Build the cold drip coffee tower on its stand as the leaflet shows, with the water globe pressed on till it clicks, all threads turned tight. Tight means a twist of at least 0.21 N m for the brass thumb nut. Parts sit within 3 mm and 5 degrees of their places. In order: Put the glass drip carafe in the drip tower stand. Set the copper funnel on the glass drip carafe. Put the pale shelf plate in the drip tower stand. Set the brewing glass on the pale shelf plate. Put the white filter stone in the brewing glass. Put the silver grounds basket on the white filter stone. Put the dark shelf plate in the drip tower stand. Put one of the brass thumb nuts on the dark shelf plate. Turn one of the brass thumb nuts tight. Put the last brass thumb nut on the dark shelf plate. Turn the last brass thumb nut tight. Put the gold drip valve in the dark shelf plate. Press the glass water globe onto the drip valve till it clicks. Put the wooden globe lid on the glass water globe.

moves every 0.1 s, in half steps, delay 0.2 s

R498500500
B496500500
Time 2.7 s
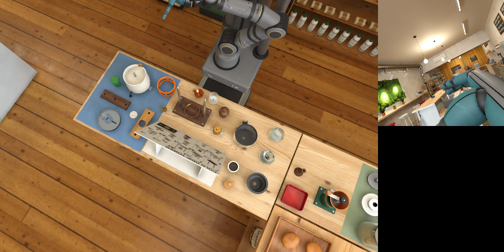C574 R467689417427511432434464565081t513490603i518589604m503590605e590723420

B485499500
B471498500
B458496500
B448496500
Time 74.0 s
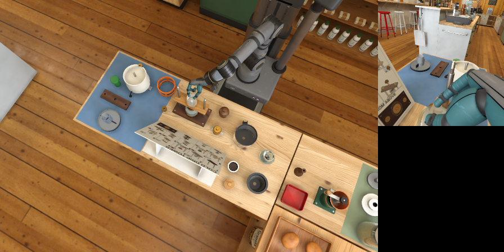C574 R500776364472579445411500546007t513526604i513553605m506538560e591745436

R552490374502492500500
R562506375502490500500m500499501
R571522381500490500500
R578536389500490500500
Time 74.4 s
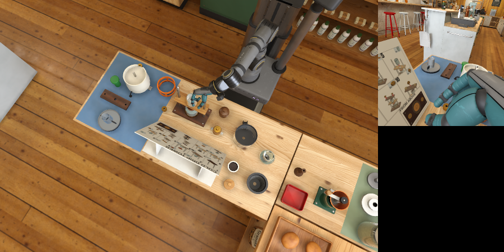C574 R506771347474580445410500543007t513526604i513553605m506538561e585745429

R585548398500492500500m500499501
R587558405500492498500
R590566411
R589572417500494498500
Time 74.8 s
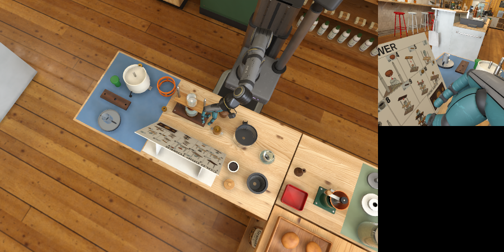C574 R518776328476580445408499539006t513526604i513553605m506537562e579746420

R591574419500494500500
R592578424500494500500
R591580428500494500500
R593582430500494500500
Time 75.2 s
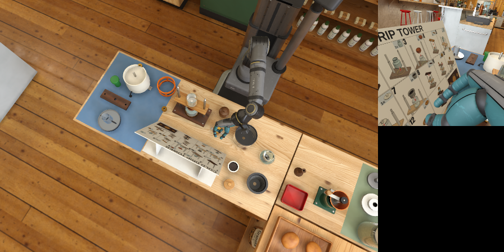C574 R532787314479580444407500536006t513526604i513553605m506536563e576749411

R592584432500494498500
R587580437500494498500
R580572444500494498500
R559554458500494500500
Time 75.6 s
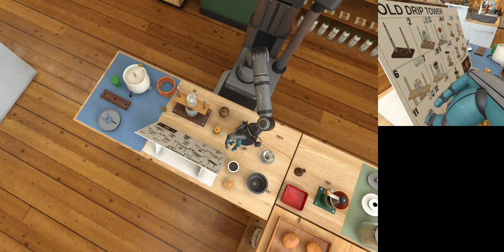C574 R547800303480580444406500533006t513526604i513553605m506536563e576754400

R535532474
hold
hold
hold
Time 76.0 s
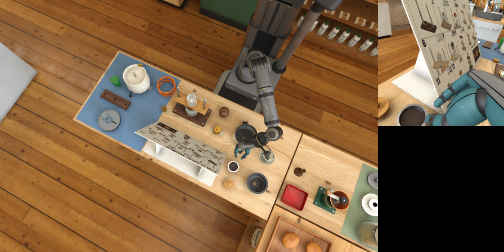C574 R558810295482581444405500530006t513526604i513553605m506536563e578760392

hold
hold
hold
R499498504
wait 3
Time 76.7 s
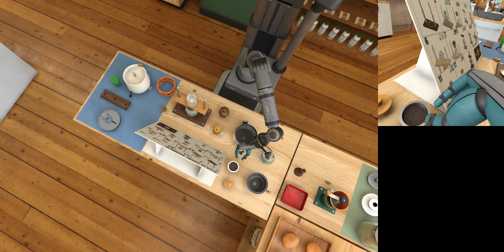C574 R559810295482581444404500530006t513526604i513553605m506536563e579760391

hold
R485518491t500495500i500506500
R475538481t500489500i500511500
R465560469t500484500i500516500
R466568463t500482500i500518500
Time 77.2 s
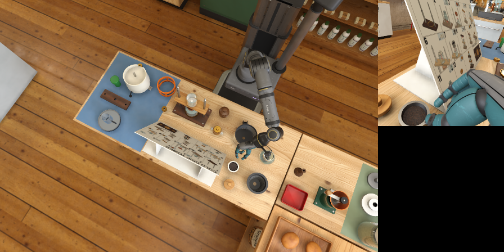C574 R559811295482581444404500530007t513525605i513553605m506536563e578760391

R473566462t500481500i500518500e485546459
R480556466t500485500i500514500
R488536477
R494518487
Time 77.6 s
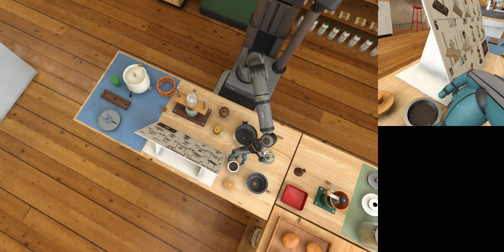C574 R554821289482581444404500530037t513506605i513574606m506536563e577766385

hold
hold
hold
Rt500502500i500498500
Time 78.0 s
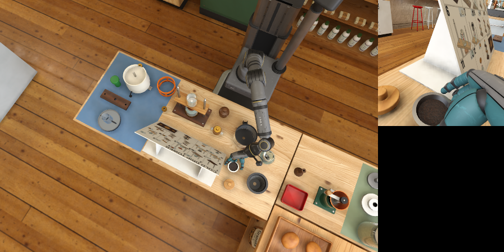C574 R552825286482581444405500530050t513496605i513582606m506536563e576770382

R498500502t500504500i500496500
Rt500504500
Rt500504500i500497500
Rt500504500i500497500
Ri500497500
Rt500503500i500497500
Rt500503500i500497500
Rt500503500i500497500
Rt500503500i500497500
Rt500498500i500501500
Rt500503500i500496500m500500499
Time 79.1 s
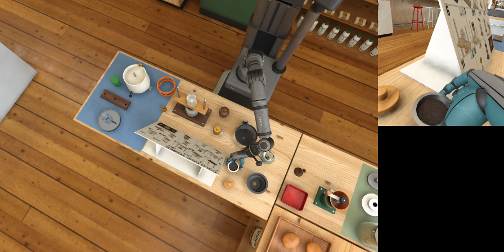C574 R552826286482581444404500530037t513505605i513573606m506536562e576770382

Rt500509500i500490500m500500497
Rt501514499i501486499
R500494502m500500497
R501474504t501514499i501487499m500500497
R502448513500502500500
R508420534500504500500m500500497
R513404559500508500500
R515396584500508500500
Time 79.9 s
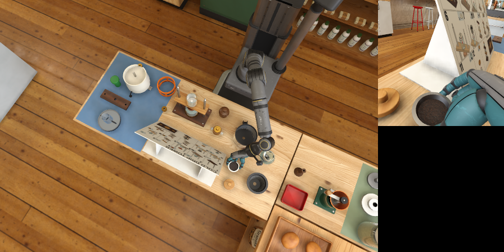C574 R553822287482581444405500530035t513506605i513571605m506536558e576769383

R512398600500510500500m500500498
R501402610502510500500
R493408615502510498500
R482414619502510498500t500514499m500501498
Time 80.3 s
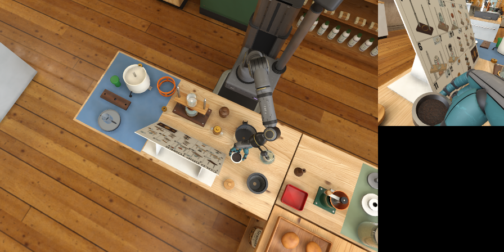C574 R555807298480580444406500533035t513506605i513571605m506536555e578758394

R473420621
R464426624500506500500
R460432627500506500500
R457438628500506500500
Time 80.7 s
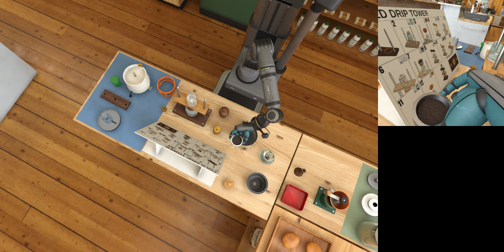C574 R553793316478581445407500538035t513506605i513571605m506537553e581749412

R457444630502506500500
R455450632
R451454631502506500500
R441460627
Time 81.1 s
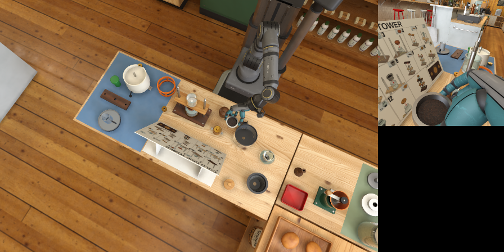C574 R547782337476580446408500540036t512507605i513571605m506537553e589745432

R430464621500504498500
R412470610500504498500
R396474596500504500500
R381480579502506500500
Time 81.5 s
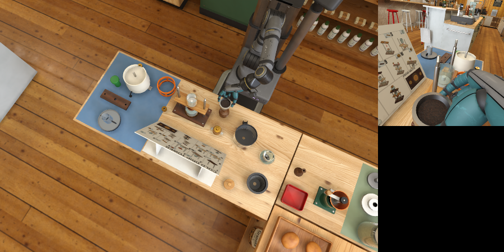C574 R538775358475581446409500542036t512507605i513571605m506537553e597748448

R374484564
R377488546
R390492532500504500500
R423494520
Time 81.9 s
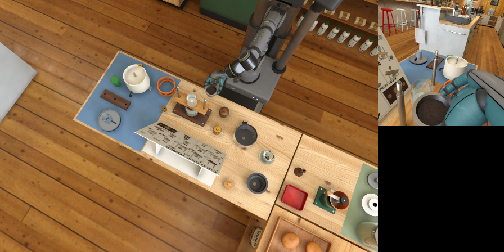C574 R521771372474581447410500544036t512507605i513571605m506537553e598749452

hold
hold
R496500499500500502500
hold
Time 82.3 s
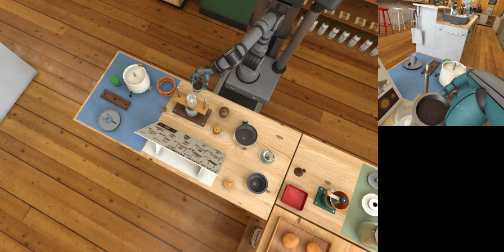C574 R506770376474581448411501546036t512507605i513571605m506537553e595747448

Rt502514499
hold
hold
hold
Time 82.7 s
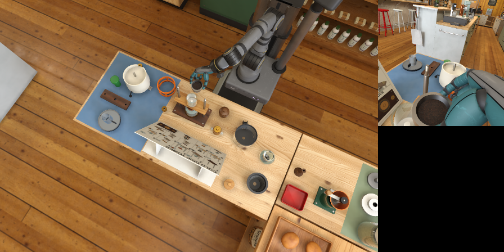C574 R506770376473581448411500546036t512507605i513571605m506537553e595747448

R500500498
hold
hold
R498500498
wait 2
R486504479
R473506458
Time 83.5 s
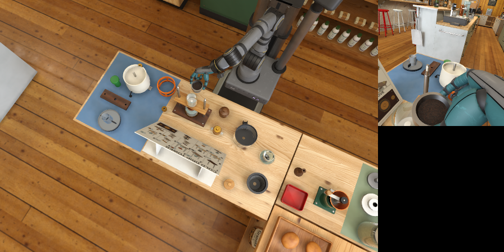C574 R506771376473581448411500546035t513507605i513571605m506537553e595747448

R464512442
R462514442
R472522456
R482528474
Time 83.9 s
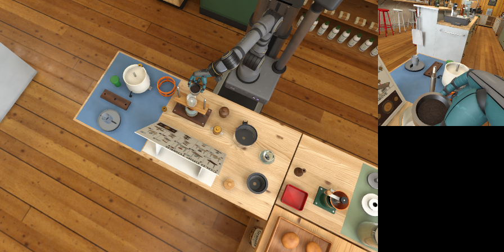C574 R503771371473581448411500546035t513507605i513571605m506537553e592746444

R492534488
R494538497
R496540499
R496538499
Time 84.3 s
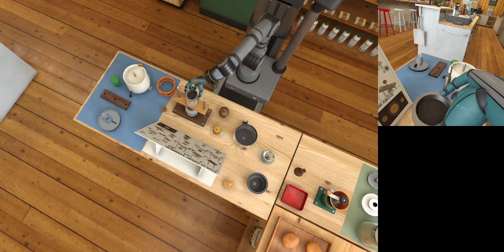C574 R500775366473581448411500546035t513507605i513571605m506537553e589745439

R498528498
hold
hold
hold
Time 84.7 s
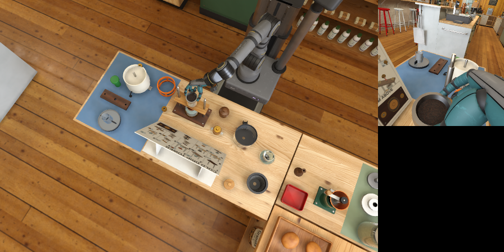C574 R499782365473581448411500546035t513507605i513571605m506537553e589745438

hold
hold
Rt500514499i501486499
Re510500492
hold
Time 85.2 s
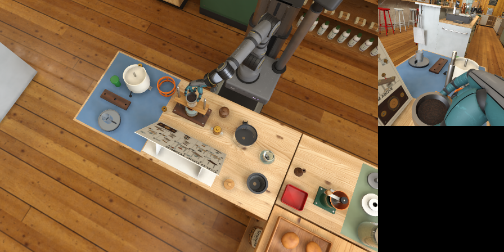C574 R499782365473581448411500546035t513507605i513571605m506537553e589745438

Re515500485
Rt500507500i500493500
R498500500t501500500i500500501
R498498500t500499500i500501500
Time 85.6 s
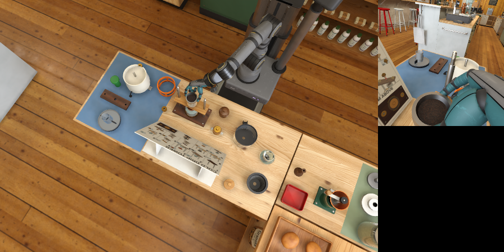C574 R499782365473581448411500546035t513507605i513571605m506537553e590745437

Rt500498500i500501500
Rt500498500i500502500
Rt500497500i500502500
R503492507t500495500i500505500m500499504
R507476516m500499506
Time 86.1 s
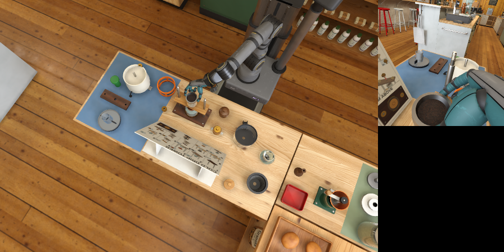C574 R499782365473581448411500546040t513504605i513575606m506537553e591745436

R513462529500498500500m500499507
R516456542502496500500t500499500m500500505
R515464550504490501500m500500504
R513484551506484501500i500501500
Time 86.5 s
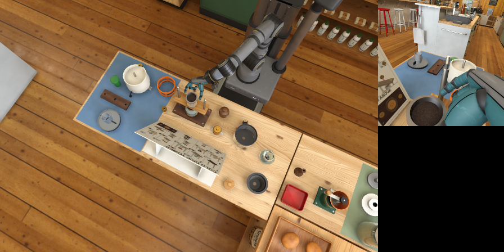C574 R501778368473581447411500545046t513499605i513579606m506536559e592746438

R508506556510476502500
R505524562511468504500
R504532564513464505500
R504534564515462505500
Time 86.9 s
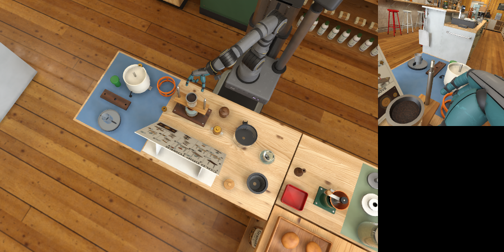C574 R503776377477582448407497537046t513499605i513580606m506536562e597747444

R504530556514466503500
R502526545512470502500e509514536
R500518531510478502500e508508522
hold
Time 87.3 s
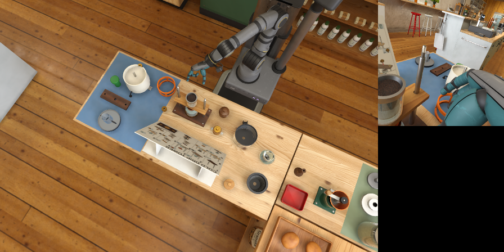C574 R504781387485586451402493517046t513499605i513580606m506536562e601750453

hold
hold
R500500500500500500500
hold
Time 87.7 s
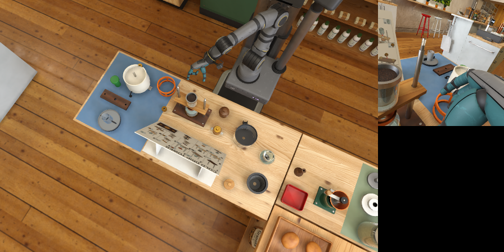C574 R505783390488587452401492509046t513499605i513580606m506536562e602751455

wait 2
Re506498489
Re512496478
Re518496471
hold
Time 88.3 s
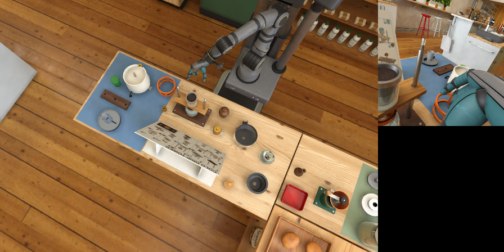C574 R505783390488587452401492509046t513499605i513580606m506536562e602751455

hold
hold
hold
hold
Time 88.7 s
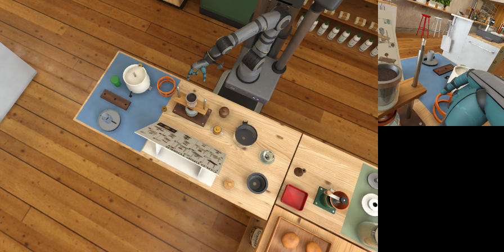C574 R505783390488587452401492509046t513499605i513580606m506536562e604750452

B500497500
B501490500
B502479500
B502468499
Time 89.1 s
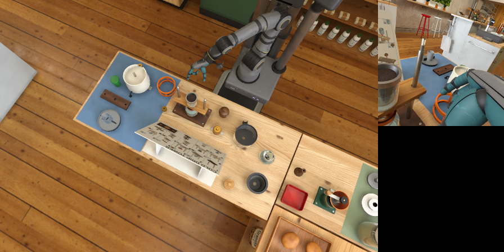C574 R504783390488587452401491509046t513499605i513580606m506536562e604750452

B503458499
B503449499
B504442499
B504437499
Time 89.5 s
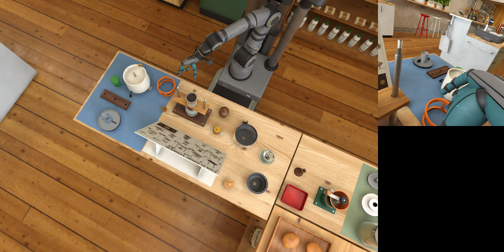C574 R491783397488587452401491509046t513499605i513580606m506536562e592750456

B505434499
B505432499
B505432499
B505434500
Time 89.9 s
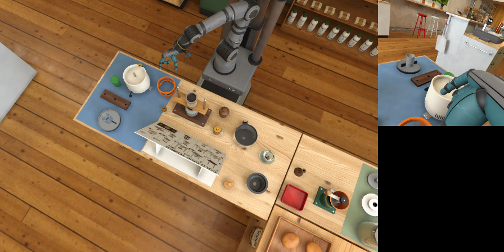C574 R465783408488587452401491510046t513499605i513580606m506536562e568750467

B504439500
R498500498 B504446499
B503453499
B503462499
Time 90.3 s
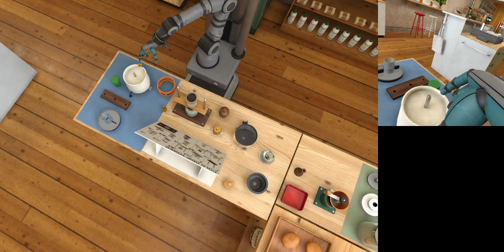C574 R440783419488587452401492510046t513499605i513580606m506536562e543750478

B502472500
B501484500
hold
hold
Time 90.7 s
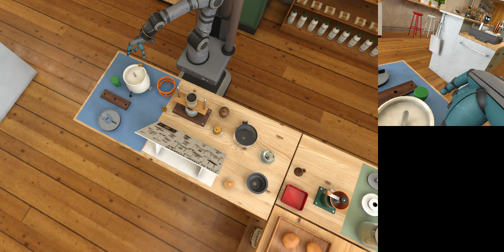C574 R426783425488587452401492510046t513499605i513580606m506536562e527750485

hold
hold
R481496480504492501500
R465492459508482501500
